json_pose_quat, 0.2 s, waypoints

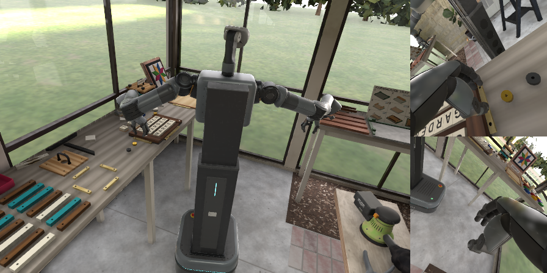R 371 -618 937, -1 -2 -100, 28 96 -2, 44, tips 17 17 124, 26 77 125, 6 77 124, -13 40 67. L 154 492 916, 0 -1 -100, 23 97 0, 40, tips 17 -19 123, 26 -75 125, 6 -75 124, -13 -40 67. Base. Camera -1212 63 1744, 86 1 -51, 6 -100 8
{"right": {"position": [0.371, -0.618, 0.937], "rotation": [0.004, -0.143, -0.990, 0.009], "gripper": 0.044, "thumb": [0.017, 0.017, 0.124], "index": [0.026, 0.077, 0.125], "middle": [0.006, 0.077, 0.124], "ring": [-0.013, 0.040, 0.067]}, "left": {"position": [0.154, 0.492, 0.916], "rotation": [0.002, 0.116, 0.993, -0.003], "gripper": 0.040, "thumb": [0.017, -0.019, 0.123], "index": [0.026, -0.075, 0.125], "middle": [0.006, -0.075, 0.124], "ring": [-0.013, -0.040, 0.067]}, "base": [0.000, 0.000, 0.000]}

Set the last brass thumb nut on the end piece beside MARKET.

{"right": {"position": [0.372, -0.618, 0.937], "rotation": [0.003, -0.139, -0.990, 0.009], "gripper": 0.045, "thumb": [0.017, 0.016, 0.124], "middle": [0.006, 0.076, 0.124], "ring": [-0.013, 0.040, 0.065]}, "left": {"position": [0.118, 0.516, 0.910], "rotation": [-0.003, 0.150, 0.989, 0.001], "thumb": [0.017, -0.019, 0.124], "index": [0.026, -0.075, 0.124], "ring": [-0.013, -0.040, 0.066]}, "base": [0.000, 0.000, 0.001]}
